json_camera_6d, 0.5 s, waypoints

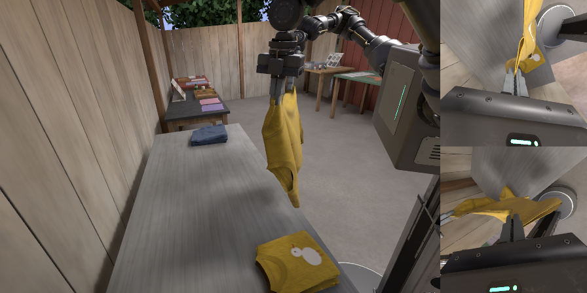R 290 -242 857, -18 98 -12, 38 19 91, 3. L 157 -133 589, 0 87 49, 85 26 -46, 3. Base. Camera 680, -9 -89 -45
{"right": {"position": [0.290, -0.242, 0.857], "rotation": [-0.907, -0.120, 0.403, 0.378, 0.186, 0.907], "gripper": 0.003}, "left": {"position": [0.157, -0.133, 0.589], "rotation": [0.532, -0.418, 0.736, 0.847, 0.263, -0.463], "gripper": 0.003}, "base": [0.000, 0.000, 0.000]}

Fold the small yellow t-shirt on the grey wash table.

{"right": {"position": [0.287, -0.242, 0.860], "rotation": [-0.907, -0.116, 0.404, 0.379, 0.187, 0.906], "gripper": 0.000}, "left": {"position": [0.154, -0.132, 0.591], "rotation": [0.533, -0.419, 0.735, 0.846, 0.259, -0.466], "gripper": 0.000}, "base": [0.000, 0.000, 0.000]}
